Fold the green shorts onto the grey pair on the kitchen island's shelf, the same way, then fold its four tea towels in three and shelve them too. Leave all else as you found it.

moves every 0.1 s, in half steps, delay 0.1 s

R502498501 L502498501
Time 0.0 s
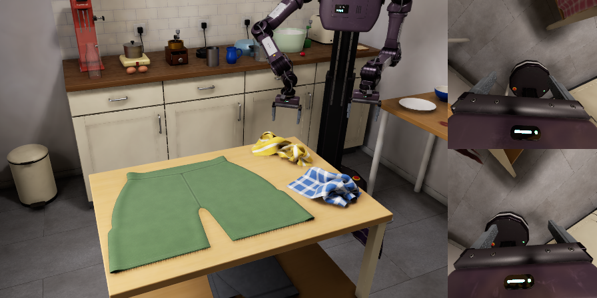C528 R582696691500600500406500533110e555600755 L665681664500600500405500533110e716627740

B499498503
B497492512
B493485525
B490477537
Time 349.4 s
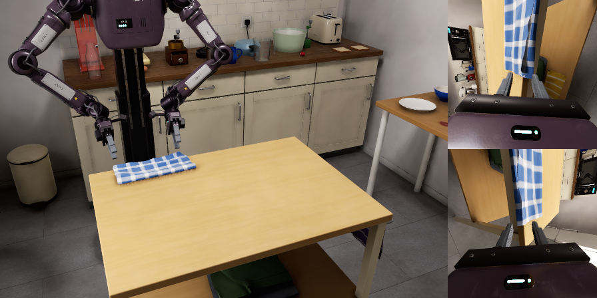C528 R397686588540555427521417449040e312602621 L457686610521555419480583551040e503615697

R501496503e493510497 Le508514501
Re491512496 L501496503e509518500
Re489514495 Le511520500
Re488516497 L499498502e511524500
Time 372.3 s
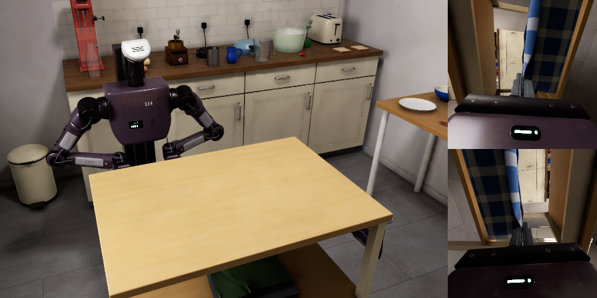C528 R409750602544513411505401488003e306731662 L457749621528515405495599514003e492732735

R499520502e500530500 L499520502e500530500
R499514502e500518500 L499514502e500516500
hold
hold
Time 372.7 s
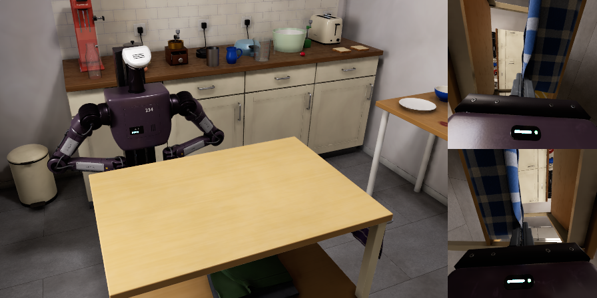C528 R409753602544513411505401488003e306736662 L457752621528515405495599514003e492737735

hold
hold
hold
R505502489502500501500 L506502487
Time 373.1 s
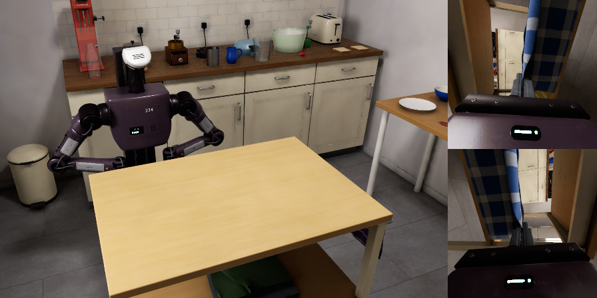C528 R409753602544513411505401488003e306736662 L457753621528515405495599514003e492736735

R512502472 L512502472502500501500
R517504455504500500500 L517504455504500502500
R519506445506500501500 L520506443504500502500
R524504441506500502500 L522506440504500502500
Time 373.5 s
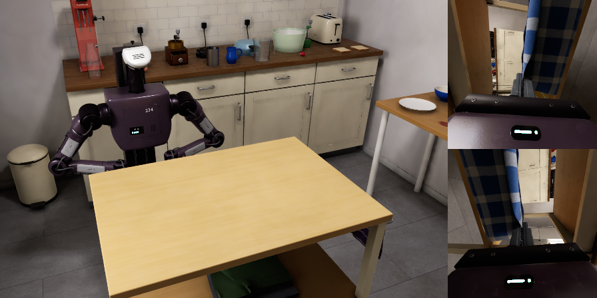C528 R413754591544517412506401484003e309738658 L461754610528517406494599516003e492739729

R524504441504500502500 L524504441506500501500
R524504441504500502500 L526504441
R524506441506498502500 L524504441504502502500
R523506442506498502500 L524506441506502502500
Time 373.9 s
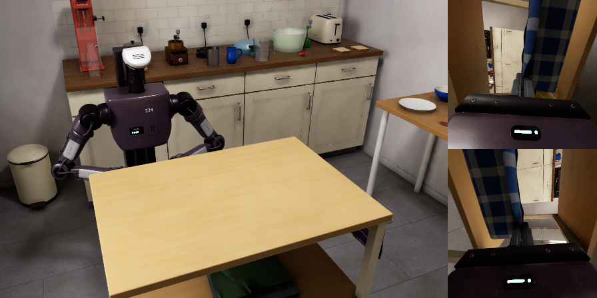C528 R418755579544520412507402481003e314740651 L466755598528520406493598519003e493741721

R523506442506500502500 L524506441506500502500
R524506441506500502500 L524506441506500502500
R524506441506500502500e524502460 L524508441506500502500e508502456
R521510442507500503500 L523510442506500502500
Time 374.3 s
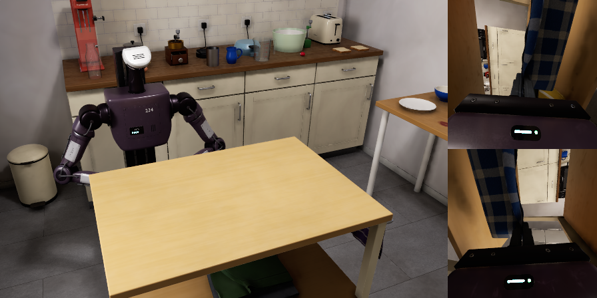C528 R424757565543524413509403477003e320742644 L471757584528524407491597523003e494742712

R523514442509500504500 L521512442507500503500
R523514442510500502500 L521514442509502504500
R523514442510498502500 L523514442509502504500
R523514442509498504500 L522516444509500504500
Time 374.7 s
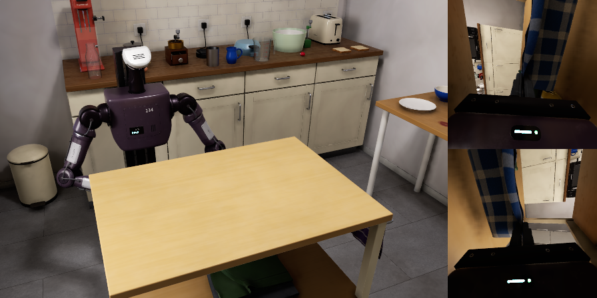C528 R430761550543532416512405469003e326742637 L477761569526532409488595529003e494742703

R521518446509500504500 L521520446509500504500
R513534466507500503500 L513534464507500503500
R503548488 L505546489506500502500
R495550515 L493550517
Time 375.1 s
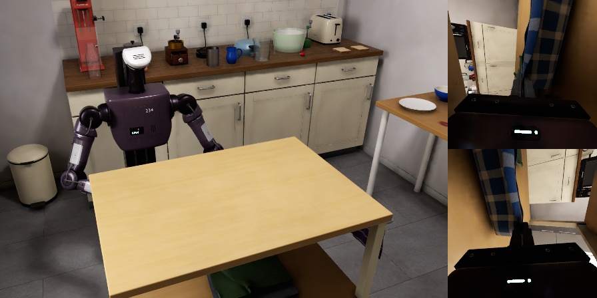C528 R432769544542537417513407465003e332743634 L480769563526537411486593534003e492743696

R487548536 L487550536
R483546545498500499500 L483546545496500498500
R482544547496500498500 L482544547
R481540548494500498500 L481542548494500498500
